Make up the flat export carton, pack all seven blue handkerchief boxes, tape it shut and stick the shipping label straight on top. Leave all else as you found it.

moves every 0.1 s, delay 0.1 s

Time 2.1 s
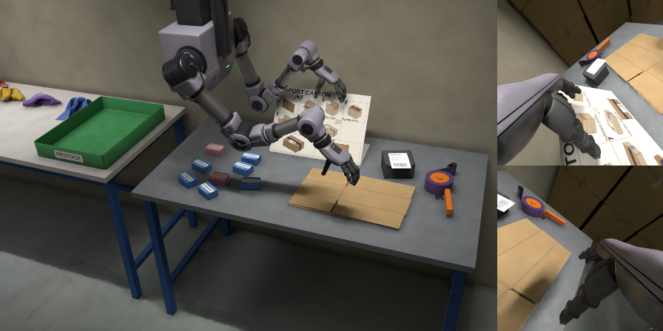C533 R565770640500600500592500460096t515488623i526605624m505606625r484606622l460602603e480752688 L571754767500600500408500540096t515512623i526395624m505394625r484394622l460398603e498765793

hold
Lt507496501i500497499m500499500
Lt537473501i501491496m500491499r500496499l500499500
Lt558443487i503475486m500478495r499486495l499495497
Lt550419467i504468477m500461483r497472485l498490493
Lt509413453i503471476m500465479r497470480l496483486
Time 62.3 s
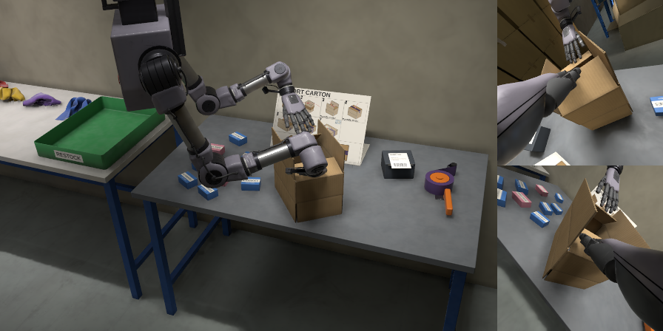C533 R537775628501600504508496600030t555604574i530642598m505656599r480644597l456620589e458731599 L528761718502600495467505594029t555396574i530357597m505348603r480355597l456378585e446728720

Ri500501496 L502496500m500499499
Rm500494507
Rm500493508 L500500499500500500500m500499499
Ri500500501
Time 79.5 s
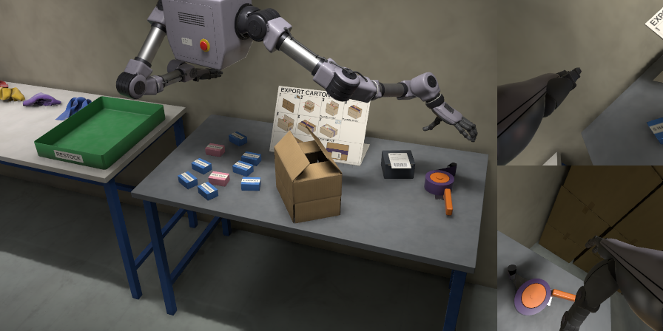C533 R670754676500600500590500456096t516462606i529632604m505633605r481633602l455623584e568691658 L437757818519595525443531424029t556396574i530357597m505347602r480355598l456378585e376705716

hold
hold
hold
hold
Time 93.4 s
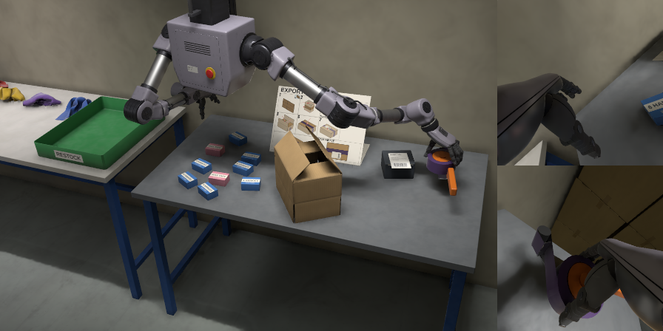C533 R670782683500600500591500458096t515485622i526608624m505604626r484600622l461597606e571719666 L436783818518595525445531423096t515512623i526395624m505394625r484393621l460399604e377731717

hold
hold
R500498500
hold
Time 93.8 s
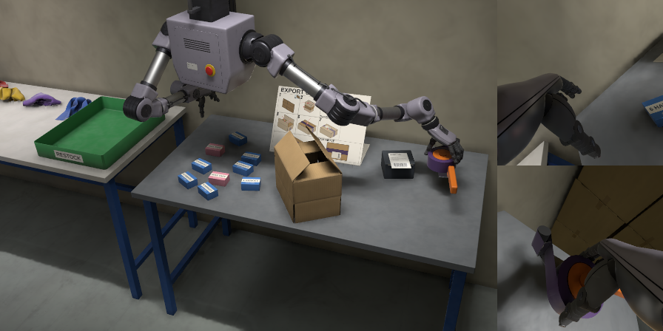C533 R671782683500600500591500458096t515485622i526608624m505604626r484600622l461597606e571718667 L436782818518595525445531423096t515512623i526395624m505394625r484393621l460399604e377730717

hold
hold
B498500497
B496500490
B493501482
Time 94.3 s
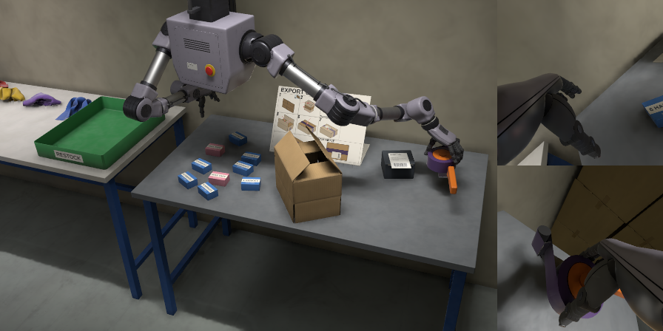C533 R670782682500600500591500458096t515485622i526608624m505604626r484600622l461597606e570718666 L436782818518595525444531423096t515512623i526395624m505394625r484393621l460399604e377730717

B491502475
B488502468
B485502460
B482502453
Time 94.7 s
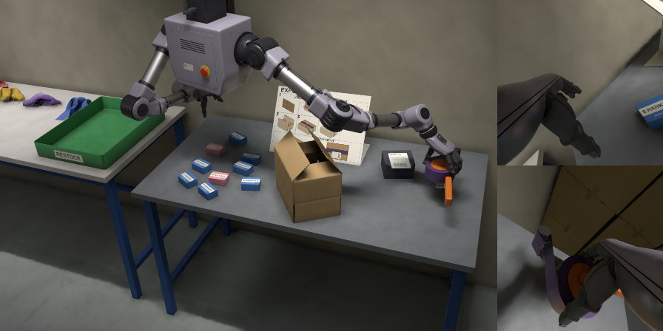C533 R663782663500600500587500451096t515485622i526608624m505604626r484600622l461597606e563718656 L440782817520595523438531427096t515512623i526395624m505394625r484393621l460399604e374730720

B479503445
B477504439
Rt504543504i499477505r499496500 B475505435
Ri499477505r499496500 B474505431
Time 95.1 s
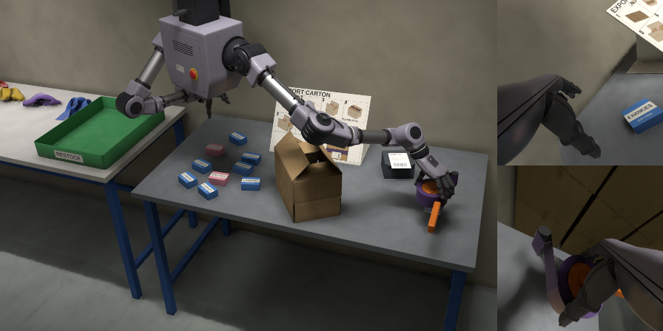C533 R639782619500600500577500436096t515485622i526608624m505604626r484600622l461597606e539718629 L448782811524595519426530440096t515512623i526395624m505394625r484393621l460399604e366730729

Ri499477505r499496500 B472505425
Rt502543504i499477505r499498500 B470506420
Ri499477505r499499500 B469506417
Ri499477505r499499500 B468506415
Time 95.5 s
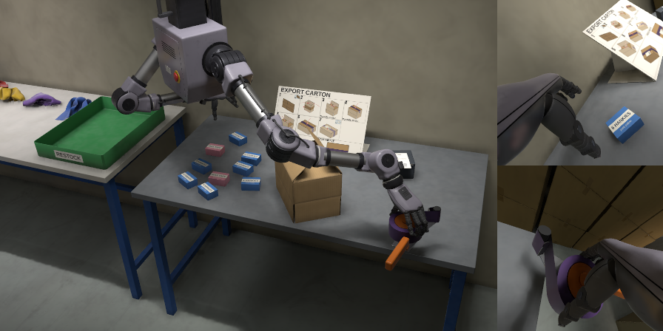C533 R607782579500600500563500423096t516485622i526608624m505604626r484600622l461597606e515718611 L456782804527595514416530455096t515512623i526395624m505394625r484393621l460399604e360730737

Ri499477505r499499501 B468506413
Ri499477505r499498501 B467507412
Ri499477505r499496501 B467507412
Ri499477505r499496501 B467507412
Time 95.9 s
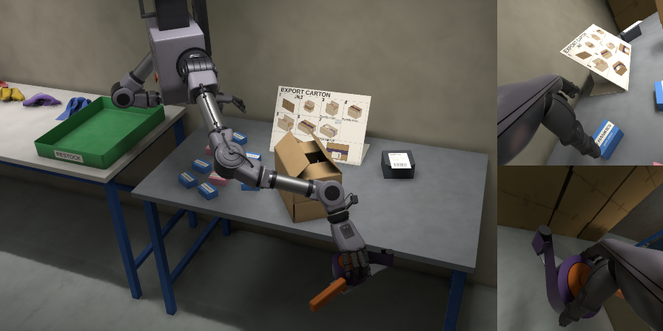C533 R554782537500600500542500409096t515485622i526608624m505604626r484600622l461597606e473718591 L465782793530595507407530477096t515512623i526395624m505394625r484393621l460399604e355730752

Ri499477505r499496500 B467507412
Ri499477505r499496500 B468506414
Ri499477505r499496500 B469506415
Ri499477505r499498500 B470506420
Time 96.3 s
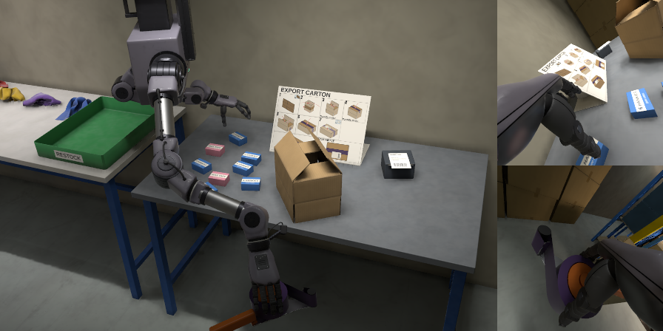C533 R492782510500600500518500402096t515485622i526607624m505604626r484600622l461597606e427718582 L469782780530595500405530501096t515512623i526395624m505394625r484393621l460399604e353730768

Ri499477505r499499500 B470506421
Ri499477505r499498501 B472505425
Ri499477505r499498501 B474505430
Ri499477505r499496501 B476504435
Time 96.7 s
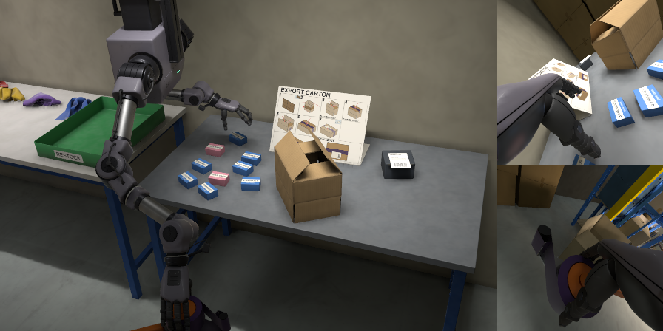C533 R428782499500600500494500400096t515485622i526608624m505604626r484600622l461597606e377718586 L471782766530595492408530524096t515512623i526395624m505394625r484393621l460399604e356730785

Ri499477505r499496501 B478504441
Ri499477505r499496501 B481503448
Ri499477505r499496500 B483503454
Ri499477505r499497500 B485502461
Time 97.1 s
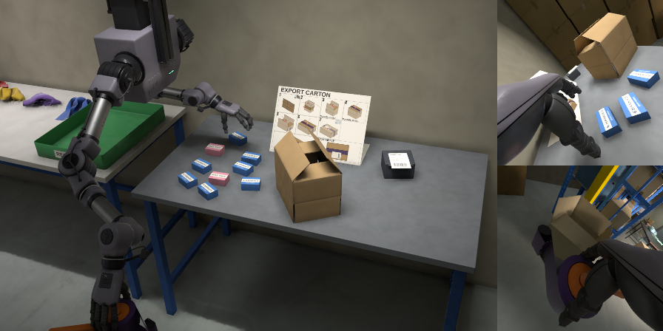C533 R390782500500600500480500402096t515485622i526607624m505604626r484600623l461597606e355718592 L470782759528595488412531537096t515512623i526395624m505394625r484393621l460399604e358730792

Ri499477505r499497500 B488502469
Ri499477505r499497501 B491501476
Ri499477505r499497501 B494501483
Ri499477505r499496501 B497500492
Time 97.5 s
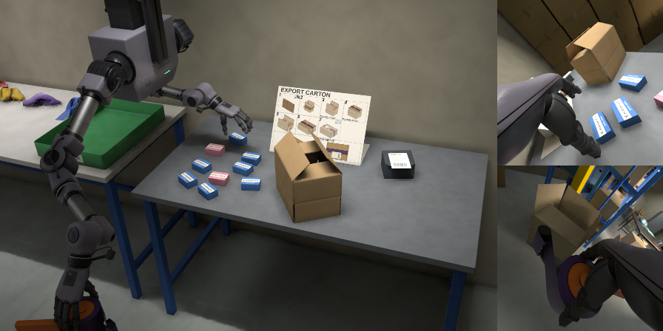C533 R367782503500600500471500404096t515485622i526607624m505604626r484600622l461597606e337718600 L469782754527595486416531545096t515512623i526395624m505394625r484393621l460399604e361730798

Ri499477505r499496500
Ri499477505r499497500
Ri499477505r499496500
Ri499477505r499497501
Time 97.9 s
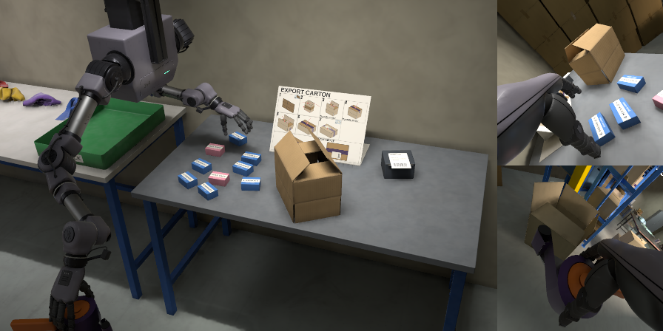C533 R366782503500600500471500404096t515485622i526607624m505604626r484600622l461597606e336718600 L469782753527595486416531545096t515512623i526395624m505394625r484393621l460399604e362730798

Ri499477505r499497501
Ri499477505r499497501
Ri499477505r499496500
Ri499476505r499496500
Ri499476505r499496500
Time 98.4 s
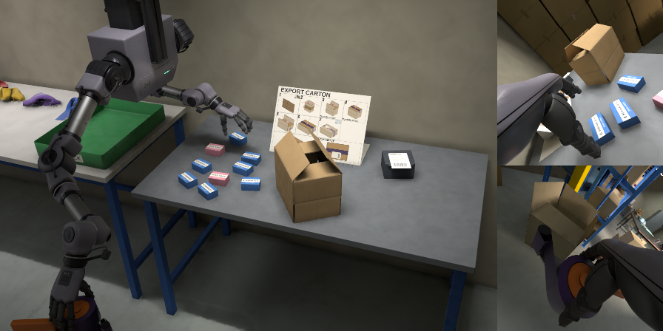C533 R366782503500600500471500404096t515485622i526607624m505604626r484600622l461597606e336718600 L469782754527595486416531545096t515512623i526395624m505394625r484393621l460399604e362730798

Ri499477505r499497500
Ri499477505r498498500
Ri499477505r498499500
Ri499477505r498499501
R502500501501498501500i499477505r498499501 L503498498t500492501i500503501m500504500r500504500l501503502
R507504505502495501500i499477505r499496501 L509494495499501498500t500488501i499506501m500507500r501507500l501505503
R515510511504491501500i499477505r499495501 L518487489498503497500t500487501i499509501m500510500r501510500l502508504
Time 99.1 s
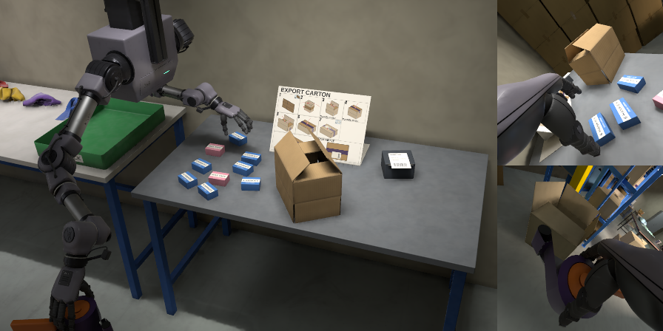C533 R366782504499600501472501404096t515485622i526607624m505604626r484600622l461597606e336718600 L470782753527595485416531545096t515507624i526396625m505396625r484396622l461400605e362731798

R524518519507485502500i499477505r499496501 L529480483497505495500t500488500i499510500m500510500r501510500l502508504
R533522524509479503500i499477505r498496500 L538474479497505494500t500489500i499510499m500511500r501510500l502508503
R539523527510475503500i499477505r498497500 L542471477497505494500t500493500i499510499m500511500r501510500l502509502
R542521528509473503500i499477505r498497500 L541471476497505495500t500495500i499510500m500511500r501511500
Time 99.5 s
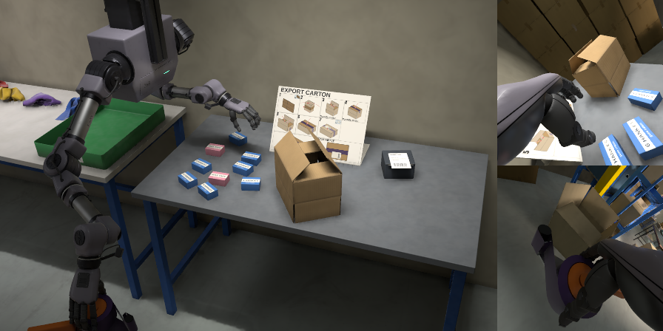C533 R377790513495599511496510401096t515485622i526607624m505604626r485600622l461597606e339723602 L483773746533592480422538549067t515492624i524410625m505409625r485409621l463411609e372739800

R545520530509472502500i499476505r498497501 L539471475497504497500t500489500i500504501m500501500r501506500
R548518531507471501500i499476505r498497501 L536472474496504500500t500499500i500502500m500500501r500501500l500499500
R550515530506469500500i499476505r498496501 L535471472496504502500t500501500i500502500m500502500r500501500l500501500
R550512530504469500500i499476505r498496500 L534472472497503503500t500492499i500507499m500505499
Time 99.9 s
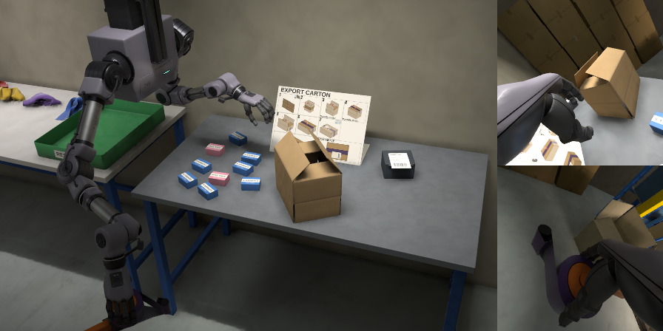C533 R397800527485597518540522411096t515485622i526607624m505604626r484600622l461597606e348733607 L501760735533590473426543552056t515487624i524417625m505415626r486416621l464416610e399754795

R552509531503468499500i499476505r498496500 L534472470497504503500t500501500i500501500m500501500r500501500l500499500
R552505530502468497500i499476505r498496500 L533472469496505503500t500501500i500500501m500501500r500501500l500501500
R553503530500468496500t504543504i499476505r498498501 L533471470496505503500t500506500i500497500
R554500530499468496500i499476505r498498500 L532471469497505503500t500503500i500499500l500501500
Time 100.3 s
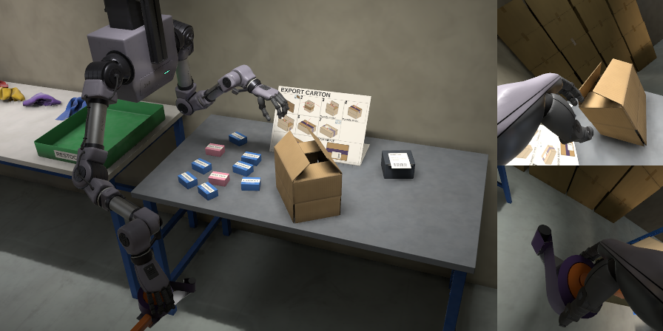C533 R415803539481597514572524434096t515485622i526607624m505604626r484600622l461597606e356738610 L513750724528590468427542554053t515486624i524419626m505417625r486417621l464417610e417759785

R553497529497469495500i499476505r498497501 L531472469497506502500l500500499
R553494527496470494500i499476505r498496501 L529472469497506501500
R552492528495470494500t503543504i499476505r498497501 L527472470496507501500
R552490528493470493500i500476505r498496500 L526471470496507501500
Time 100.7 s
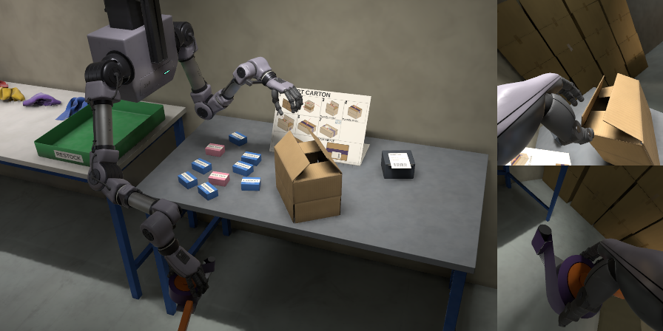C533 R439802552485599500596514476096t516485622i526607624m505604626r485600623l461597606e369744616 L526737710522589461431543559055t515488624i524418625m505418625r486418622l465418609e444758768

R553486527492470491500t502543504i500476505r498497500 L526471471497507501500
R551484527491471491500i500476505r498497500 L524471472497508501500
R549482526491473491500i500476505r498498500 L521472473497508500500
R548481526490474490500i500476505r498497500 L520472475497508500500
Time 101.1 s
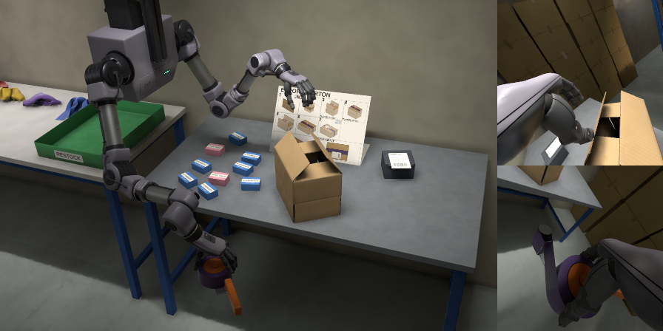C533 R458797562499599486599503512096t516485622i526607624m505604626r484600622l461597606e377746620 L535727700517588456437544564055t515488624i524418625m505418625r486418622l465418609e457752759

R548478526489475489500i500476505r498498501 L518473475498508500500
R547476526488475489500i500476505r498499501 L516472476498508499500
R546474527488476488500i500476505r498498501 L514471477498508499500
R543473526488477488500i500476505r498496501 L513472479498508499500
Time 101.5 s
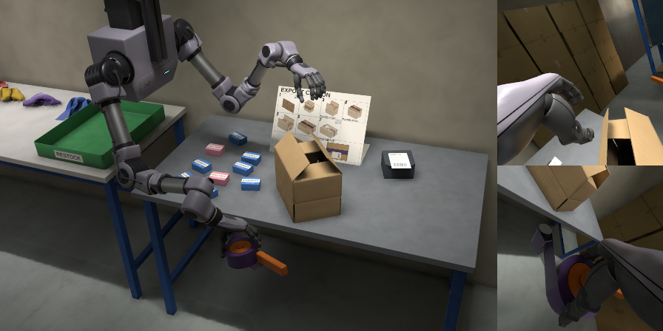C533 R481787574524593473586493550096t515485622i526607624m505604626r484600623l461597606e390747626 L543714689511587452446546570055t515488624i524418625m505418625r486418622l465418609e473741749

R543471527487478487500i500476505r498496500 L511472480498509498500
R542469526486479487500i500476505r498497500 L509473482498509498500
R541467527486479486500i500476505r498497500 L508472482498509498500
R539466527486480486500i500476505r498496500 L507472483498509498500
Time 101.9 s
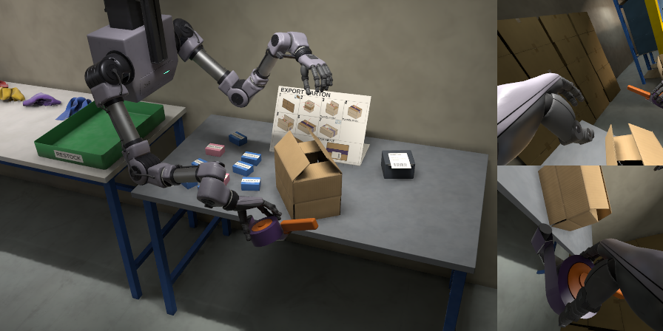C533 R499774586549581468565491576096t516485622i526607624m505604626r485600622l461597606e399746631 L547702681507586449456549576055t515488624i524418625m505418625r486418622l465418609e481731743

R536465527485481485500i500476505r498496501 L505472485498509497500
R535464528485482485500t502543504i500476505r498498500 L502472487499509497500
R534463528485483484500i500476505m500492500r498498500 L501472488499509497500
R533461528485483484500t501543504i500476505r498496500 L500472488499509496500
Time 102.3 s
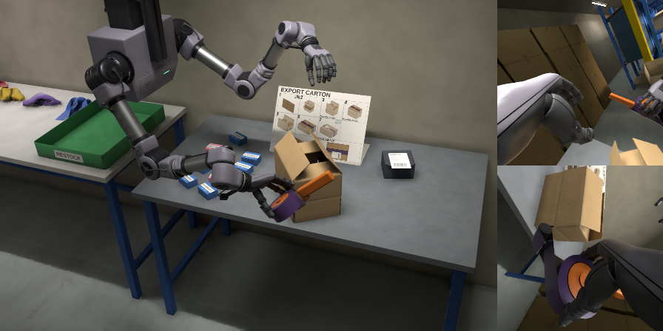C533 R512761596570564468544496590096t516485622i526607624m505604626r485600622l461597606e406744634 L548692676503585447467551579055t515488624i524418625m505418625r486418622l465418609e486723740

R530461528485484484500i500476505r498498501 L499473490499508496500
R528459529485485484500i500477505r498500500 L497473492499509496500
R527458530485485483500i500477505r498498501 L496473493499509496500
R525458529485486483500i500476505r498495501 L495473494499509496500
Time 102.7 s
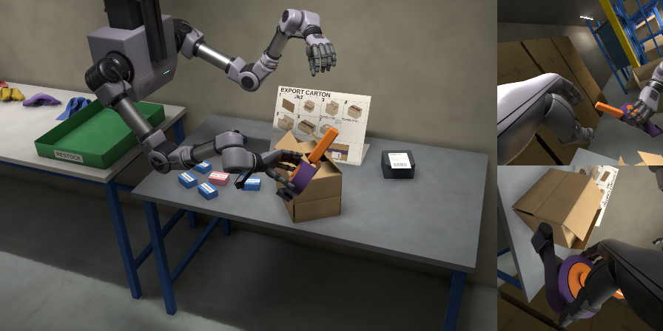C533 R527742610590536477521510597096t515485622i526608624m505604626r484600622l461597606e416741641 L547680671501584446482554583055t515488624i524418625m505418625r486418622l465418609e492711736

R522457530485487482500t502542504i500476505r498495501 L492472494499509496500
R520457530485488482500i500476505r498496500 L492473496500509496500
R518458530486488482500i500477505r498497500 L491474498500508496500
R515464524488490485500i500477505r498496500 L492478499500507496500
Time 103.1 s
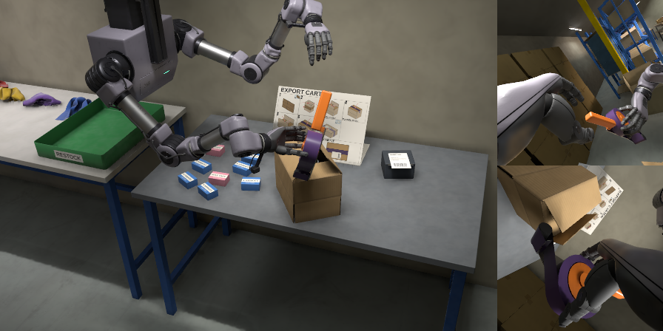C533 R534726621598512487510525596096t515485622i526607624m505604625r485599622l461597606e421738645 L545670670499584446494554584055t515488624i524418625m505418625r486418622l465418609e495704735

R511473518491493489500i500476505r498498500 L494483499500505497500
R506484511495496493500i500476505r498498500 L496490499500503498500
R503493505i500476505r498499500
Ri500476505r498499501
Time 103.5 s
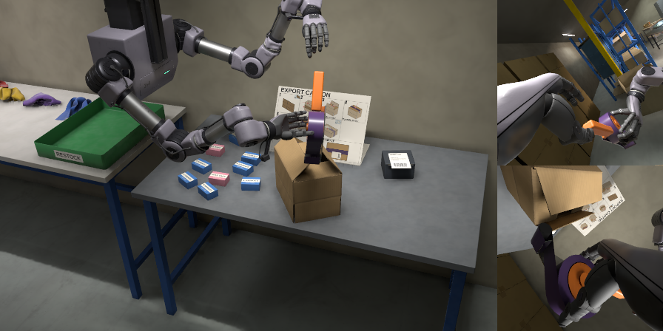C533 R538716629600496496505534594096t515485622i526608624m505604625r484600622l461597606e425735648 L542664669499584446502554584055t515488624i524418625m505418625r486418622l465418609e496698734

R500499499i500476505r498499501
Ri500476505r498497501
Ri500476505r498495501 L503503499500501501500
Ri500476505r498496501 L507509495499502502500
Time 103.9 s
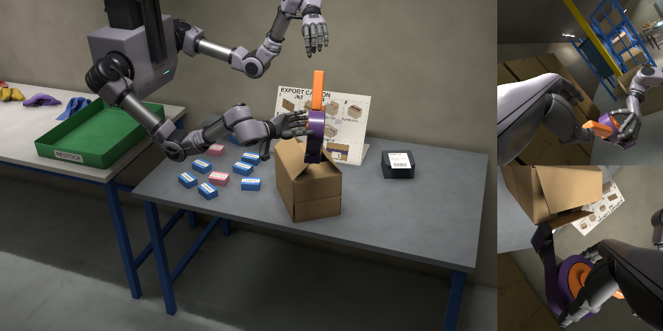C533 R538716629600496496505534594096t515485622i526608624m505604625r484600622l461597606e425735648 L542664669499584446502554584055t515488624i524418625m505418625r486418622l465418609e496698734

Ri500476505r498496500 L511518490499504504500
Ri500476505r498497500 L513528484499505505500
Ri500476505r498497500 L511534480499504504500
Ri500476505r498497501 L506536478499503503500
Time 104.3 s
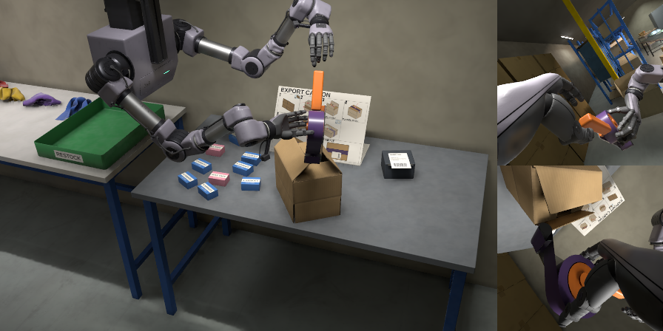C533 R538716629600496496505534594096t515485622i526608624m505604625r484600622l461597606e425735648 L546673664491583445503556583055t515488624i524418625m505418625r486418622l465418609e496697733

Ri500476505r498497501 L500534478
Ri500476505r498496501 L497534478
Ri500476505r498496500 L496529480
Ri500476505r498496500 L497524484
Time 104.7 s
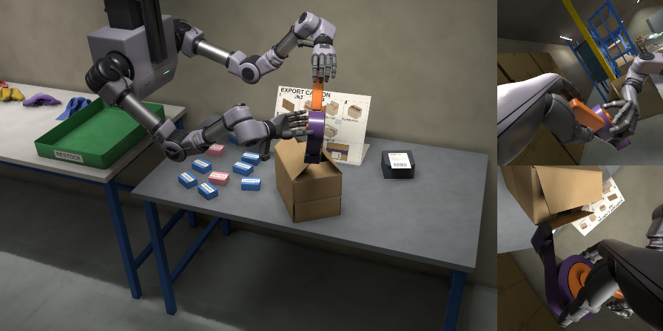C533 R538716629600496496505534594096t515485622i526608624m505604625r485600622l461597606e425735648 L546688655488582444504556583055t515488624i524418625m505418625r486418622l465418609e492703729

Rt501542504i500476505r498496500 L498518487
Ri500476505r498498500 L498513491
Ri500476505r498499500 L499507495
Ri500476505r498499500
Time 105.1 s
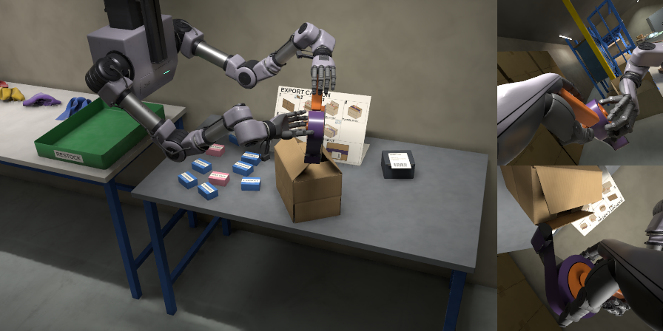C533 R538716628600496496505534594096t515485622i526608624m505604625r484600622l461597606e425735648 L545694651488582444504556582055t515488624i524418625m505418625r486418622l465418609e490705727

Ri500476505r498499501
Ri500476505r498498501 Lt500498500i500501500m500501500r500501500l501503500
Ri500476505r498496501 Lt500495500i500505500m500505500r500505500l501506500
Ri500476505r498495501 Ll501507500
Ri500476505r498496501 L500502499t500495500i500505500m500505500r500505500l501507500
Ri500476505r498496500 Lt500496500i500505500m500505500r500505500l501506500
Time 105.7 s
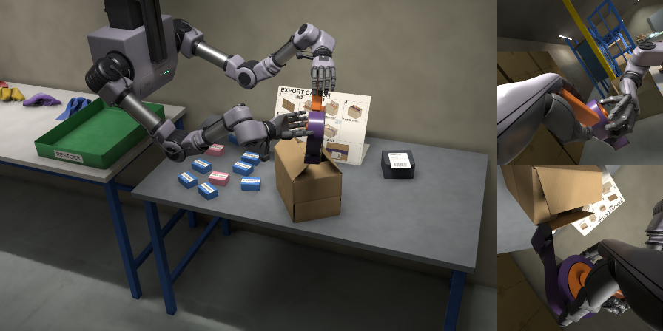C533 R538716628600496496505534594096t515485622i526608624m505604625r485600622l461597606e425735647 L546694651489582444504557582048t515484624i523422625m505422625r486421622l466423609e490706727

Ri500476505r498497500 Lt500496500i500505500m500505500r500505500l501506500
Ri501476505r498497500 Lt500497500i500505500m500505500r500505500l501505500
Ri501476505r498498500 Lt500497500i500505500m500505500r500505500l501505500
Ri501476505r498498501 Lt500496500i499505500m500505500r500505500l501505500
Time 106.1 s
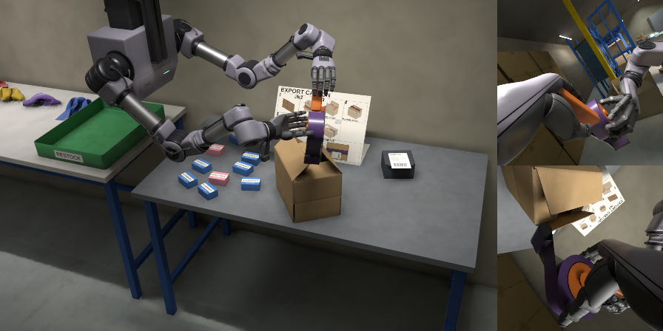C533 R538716628600496496505534594096t515485622i526608624m505604625r485600622l461597606e425735647 L546694651489582444504557582036t515480624i523428625m505429625r487428622l467431609e490706727

Ri501476505r498498501 Li499505500m500505500r500505500l501504500
Ri501476505r498497501 Lt500496500i499505500m500505500r500505500l501504500
Ri501476505r498496501 Lt500496500i500501500m500499500r500505500l501504500
Ri501476505r498496500 Lt500496500m500499500r500505500l501504500
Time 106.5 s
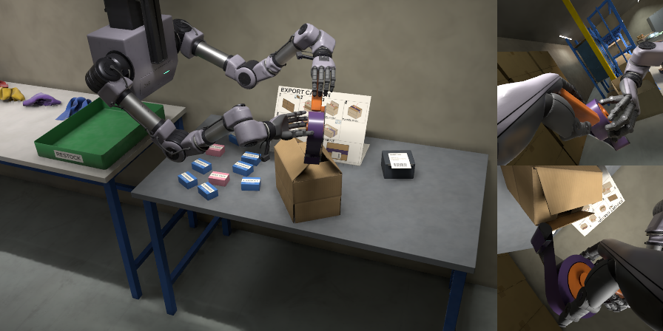C533 R538716628600496496505534594096t515485622i526608624m505604625r484600622l461597606e425735647 L546694651489582444504557582028t515476624i522433626m505433625r488434622l468436609e490706727

Ri501476505r498497500 Lt500496500r500505500l501504500
Ri501476505r498497500 Lt500496500r500505500l501504500
Ri501476505r498497500 Lt500496500r500505500l501504500
Ri501476505r498497501 Lt500496500r500505500l501504500
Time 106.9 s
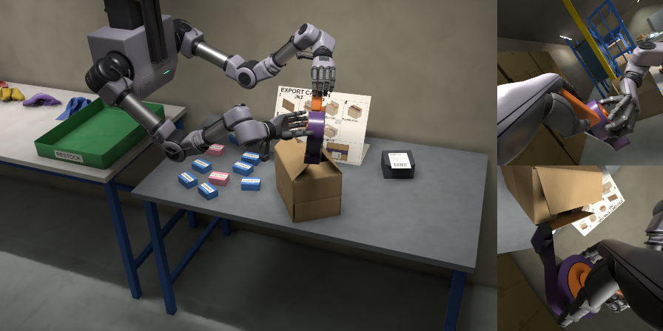C533 R538716628600496496505534594096t515485622i526608624m505604625r485600622l461597606e425735648 L546694651489582444504557582024t515471624i522432626m505432625r488441622l470442609e490706727

Ri501476505r498498500 Lt500496500r500505500l501504500
Ri501476505r498498501 Lt500496500r500505500l501504500
Ri501476505r498496501 Lt500496500r500505500
Ri501476505r498496501 Lt501490497i499508498m500504499r499493500l498491500
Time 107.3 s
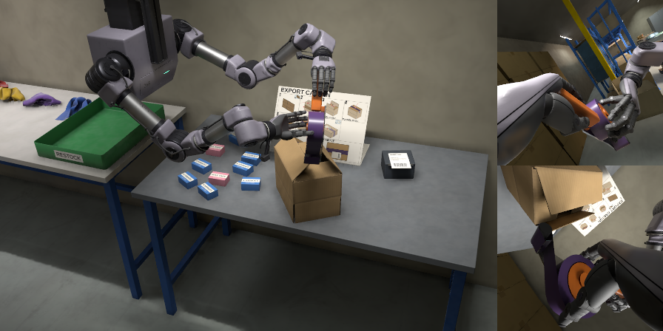C533 R538716628600496496505534594096t515485622i526608624m505604625r484600622l461597606e425735648 L546694651489582444504557582020t515467624i522432626m505432626r489446622l471446609e490706727

Rt500542504i501476505r498496500 Lt502476490i499515495m500508497r499491500
Ri501476505r498497500 Lt504465482i498522492m500511496
Ri501476505r498496500
Ri501476505r497498500 Lm500511496r500501500l500501500
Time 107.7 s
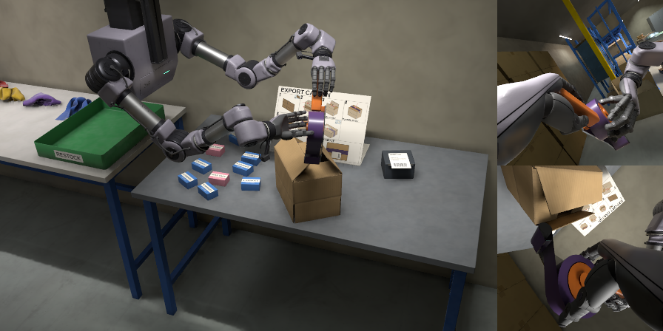C533 R538716628600496496505534594096t515485622i526607624m505604625r485599622l461597606e425735648 L546694651489582444504557582016t515464624i522433625m505433625r488439622l469438609e490706727

Ri501476505r497498500 L499501499i498522492r500501500l500501500
Ri501476505r497499500
Ri501476505r497499501
Ri501476505r497499501
Ri501476505r498496501
Rt500541504i501476505r498496501
Ri501476505r498496500
Ri501476505r497496500
Ri501476505r497497500
Ri501476505r497498500
Ri501476505r497498500
Ri501476505r497498501
Ri501476505r497499501
Ri501476505r497497501
Ri501476505r497496501
Ri501476505r497496500
Ri501476505r497497500
Ri501476505r497497500 Lt506467483
R501499501t499533505i501482505m500493501r498497500
Rt500512503i501493502m500497500r499499500l500501500
Rt500499500i500501500m500501500r500500501
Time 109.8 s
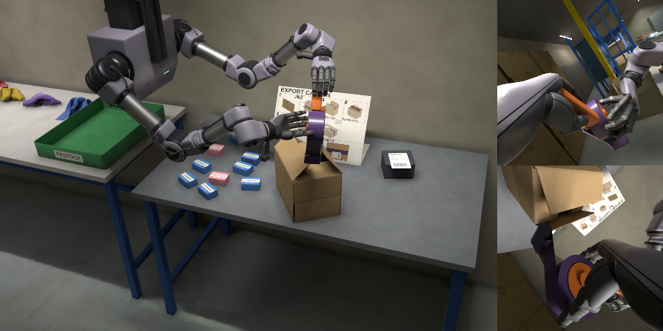C533 R538716628600496496505534594096t515485622i526607624m505604625r484600622l461597606e425735648 L545694651489582444504556582016t515464624i522434625m505433625r488440622l469439609e490706727

Ri500501500r500501500
R501499500500500500500t499500500i500501499m500501500r500501500
Ri500501499m500501500r500502500l500501499
Rt499500500i500502499m500503499r500503500l499502499
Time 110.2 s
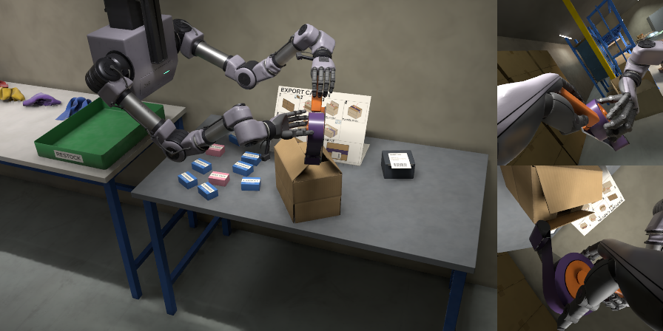C533 R538716629600496496505534594096t516482621i526609623m505606625r484601622l461598605e425735648 L545695650489583445504556583016t515464624i522434625m505433625r488440622l469439609e490706727

R500500500t499497498i501506497m500507497r499508498l499506497
Rt499494496i501509494m500510495r499511495l498511493
Rt499491495i501510492m500510494r499512494
Rt500492496i501509492m500510492r499511493l498510492
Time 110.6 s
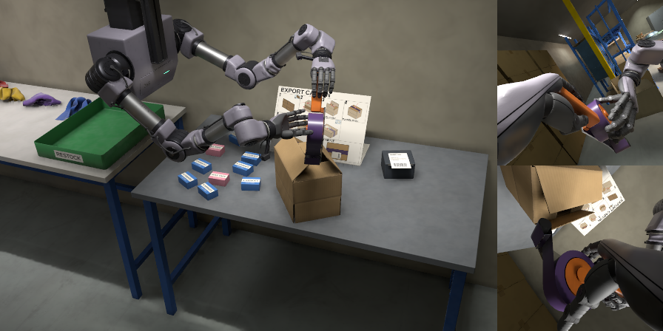C533 R538715629600496496505534594096t515477618i527617618m505614621r483611619l459606601e425735648 L545695650489583445504556583016t515464624i522434625m505433625r488440622l469439609e490706726

Ri501505496m500506495r499509494l498507494
Rt500498499i500501499
Ri500499502l499504497
Ri500498502
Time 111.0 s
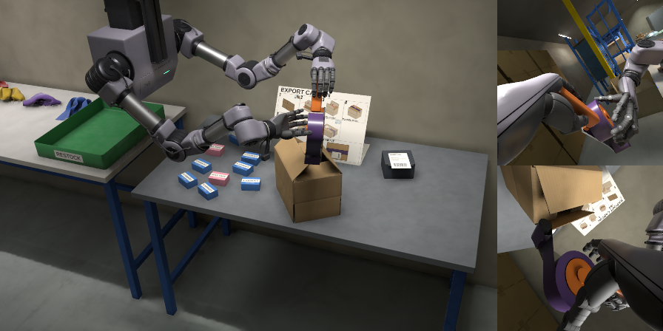C533 R538716629600496496505534594096t515471615i528623613m505622615r482621612l458611597e425735648 L545695650489583445504556583016t515464624i522434625m505433625r488440622l469439609e490706726

Rl499503497
Rl499503497
Ri500499500
R500500500
R494500500
R485501501
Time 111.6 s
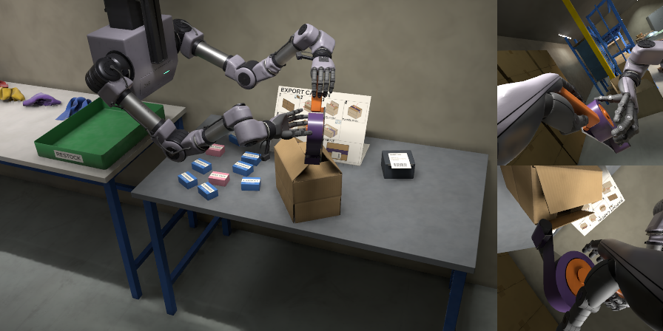C533 R538716629600496496505534594096t515472616i528621615m505622615r482621612l458614594e425735648 L545695650489583445504556583016t515464624i522434625m505433625r488440622l469439609e490706726

R472502501
R463501502
R464501502
R474501502
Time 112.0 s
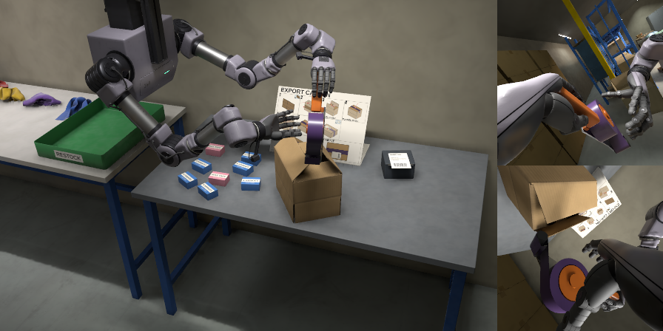C533 R528716629600496495506534594096t515472616i528621614m505622615r482621612l458614594e418741648 L545695650489583445504556583016t515464624i522434625m505433625r488440622l469439609e490706726

R487500501
hold
hold
hold
